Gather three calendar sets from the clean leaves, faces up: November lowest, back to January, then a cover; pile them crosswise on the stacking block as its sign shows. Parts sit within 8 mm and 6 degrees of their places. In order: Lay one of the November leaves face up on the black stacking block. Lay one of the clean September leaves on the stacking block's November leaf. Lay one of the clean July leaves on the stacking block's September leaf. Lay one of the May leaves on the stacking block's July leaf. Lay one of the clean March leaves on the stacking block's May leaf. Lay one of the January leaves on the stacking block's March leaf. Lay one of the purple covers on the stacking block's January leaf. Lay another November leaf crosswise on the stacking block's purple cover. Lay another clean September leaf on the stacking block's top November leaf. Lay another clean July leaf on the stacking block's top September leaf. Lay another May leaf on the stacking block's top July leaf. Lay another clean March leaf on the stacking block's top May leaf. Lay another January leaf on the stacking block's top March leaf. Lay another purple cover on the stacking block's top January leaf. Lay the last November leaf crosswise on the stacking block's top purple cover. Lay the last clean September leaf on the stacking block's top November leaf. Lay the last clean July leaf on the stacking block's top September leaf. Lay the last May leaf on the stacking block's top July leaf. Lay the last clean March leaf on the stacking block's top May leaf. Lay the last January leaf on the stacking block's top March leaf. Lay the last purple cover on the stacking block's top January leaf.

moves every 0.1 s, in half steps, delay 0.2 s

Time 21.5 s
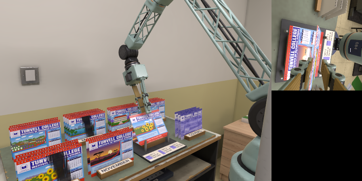C512 R513581504530588464556453432026e546422473

R478566529
R481564524
R484562520
R487552515
R489540512
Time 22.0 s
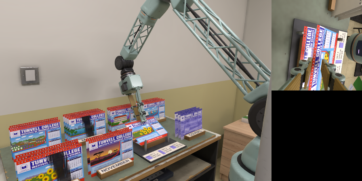C512 R508596510531588463556452432026e537435483

R493528510
R494520508
R493512510
R489504512
R490500510
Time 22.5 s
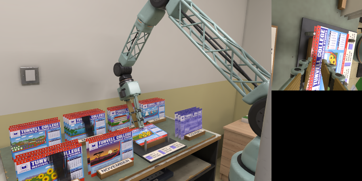C512 R506603513530588463556453432026e533440487

hold
hold
hold
R502484501
R501466506500500500483
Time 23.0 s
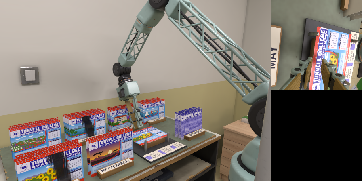C512 R505603514530588464556453432026e533440487

R509442523503500502500
R516434540507500505500
R520440545507500507500
R517458543505500506500
R514472536505500503500
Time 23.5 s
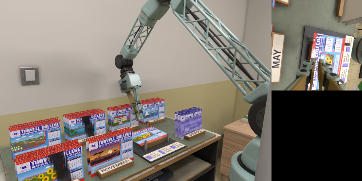C512 R508589522526591468558459430008e541432484

R514476536506500502500
R519470550509500504500
R526464571512500508500
R533460586513500509500
R538464597515500510500
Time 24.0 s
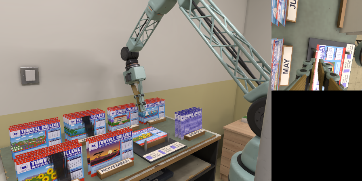C512 R512582534522594473559465427008e549428484

R537472601516498511500
R541480603516498511500
R540488605516500511500
R539494602518500510500
R536500593516500509500
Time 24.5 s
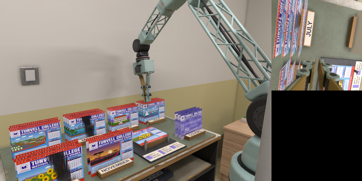C512 R522575561511598484562481424008e562426490

R529504578513500506500
R522508556
R513504533
R505502513
hold
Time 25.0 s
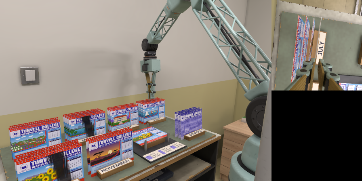C512 R528575579506599491563489423008e567428496

hold
hold
R505508506
R513516509
R518526512
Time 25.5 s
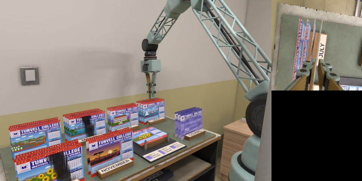C512 R529576580507599492563490423008e567428496

R521530512
R518530510
R513524506
R506512502
R502506501
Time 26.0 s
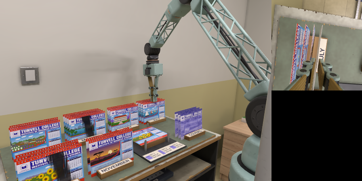C512 R533582582506599492563489423008e569432501

hold
hold
hold
R500500500500500500492
hold
hold
